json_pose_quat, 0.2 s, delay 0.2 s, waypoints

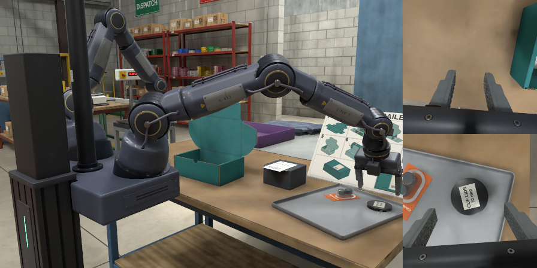R 542 -658 81, 40 0 -91, 1 -100 0, 92. L 450 202 147, 10 0 -99, 1 -100 0, 38. Base. Camera -543 -928 443, 73 66 -19, 67 -74 -2
{"right": {"position": [0.542, -0.658, 0.081], "rotation": [0.001, 0.978, 0.003, 0.207], "gripper": 0.092}, "left": {"position": [0.450, 0.202, 0.147], "rotation": [0.001, 0.999, 0.003, 0.052], "gripper": 0.038}, "base": [0.000, 0.000, 0.000]}

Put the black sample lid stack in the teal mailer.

{"right": {"position": [0.565, -0.656, 0.027], "rotation": [0.002, 0.978, 0.003, 0.208]}, "left": {"position": [0.450, 0.203, 0.147], "rotation": [0.001, 0.999, 0.011, 0.053]}, "base": [0.000, -0.001, 0.001]}
